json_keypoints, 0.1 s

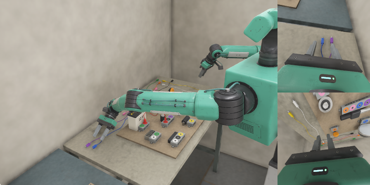R 583 -341 1064, 43 3 -90, -7 100 0, 22. L 724 449 898, -15 81 -57, 98 18 0, 50. Base. Camera -281 982 1740, 68 -58 -46, -67 -74 -6
{"right": {"points": [531.4, -344.0, 1172.7, 584.1, -361.9, 1064.3, 581.4, -320.1, 1064.2]}, "left": {"points": [742.3, 352.3, 966.6, 758.8, 455.4, 897.9, 690.1, 442.9, 898.2]}, "base": [0.0, 0.0, 0.000]}

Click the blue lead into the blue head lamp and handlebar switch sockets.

{"right": {"points": [531.4, -343.8, 1172.8, 584.1, -361.6, 1064.5, 581.4, -319.9, 1064.3]}, "left": {"points": [741.6, 351.4, 967.0, 758.2, 454.4, 898.1, 689.5, 441.9, 898.4]}, "base": [0.0, 0.1, 0.000]}
